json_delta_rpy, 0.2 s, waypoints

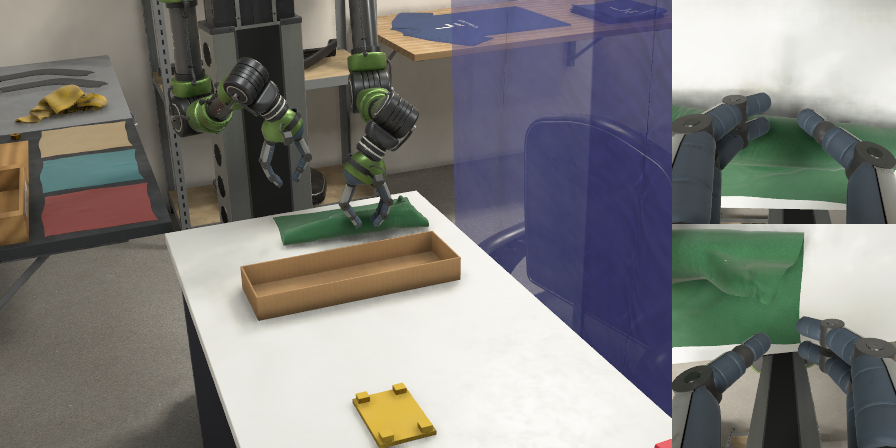R 385 -116 914, -1 0 -100, -14 -99 0, 22, tips 0 -20 145, 12 19 147, -12 19 147. L 521 10 836, 0 0 -100, -17 -98 0, 22, tips 0 20 146, 12 -19 146, -12 -19 147. Base. Camera 2053 -730 1604, -83 36 -42, 42 91 -5

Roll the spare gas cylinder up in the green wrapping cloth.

{"right": {"position": {"x": -0.1, "y": 0.2, "z": 0.1}, "grip": 0.18, "thumb": {"thumb_x": 0.0, "thumb_y": 0.3, "thumb_z": 0.0}, "index": {"index_x": 0.0, "index_y": 0.2, "index_z": 0.4}, "middle": {"middle_x": 0.0, "middle_y": 0.4, "middle_z": 0.1}}, "left": {"position": {"x": -23.1, "y": 4.2, "z": 5.3}, "rotation": {"roll": -0.1, "pitch": -0.2, "yaw": 0.0}, "thumb": {"thumb_x": 0.0, "thumb_y": 0.8, "thumb_z": 0.1}, "index": {"index_x": 0.0, "index_y": 0.5, "index_z": 0.3}, "middle": {"middle_x": 0.0, "middle_y": 0.0, "middle_z": -0.8}}}
